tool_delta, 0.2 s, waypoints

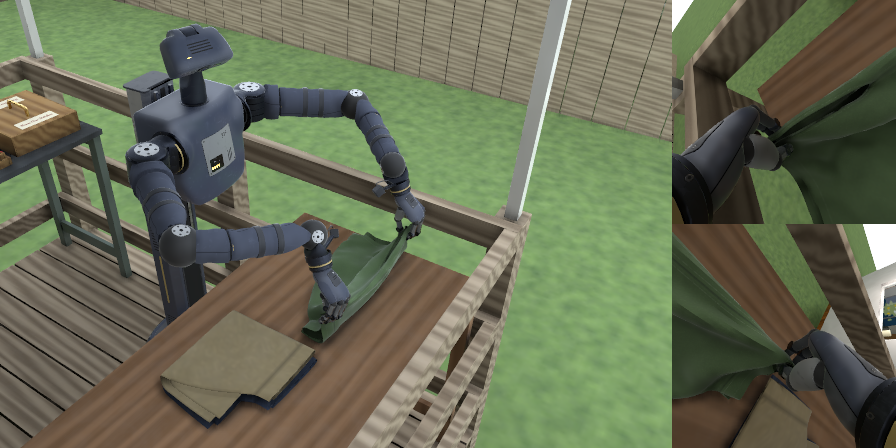R -7 1112 1134, -31 95 -9, 84 23 -49, 0, tips 19 53 119, 23 64 127, 4 48 123, -12 49 122, -27 51 109. L 215 1115 1482, -19 97 12, -82 -23 53, 0, tips 17 -45 122, 21 -59 126, 5 -56 125, -13 -51 122, -28 -53 109. Base. Camera 1224, 1 59 81, 100 -2 0

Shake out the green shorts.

R503521513502501500500t502526482i496468486m501496497r500500500l500500500 L500478513498500500500t504466479i499526488m500510494r500500500l500500500 B500500500
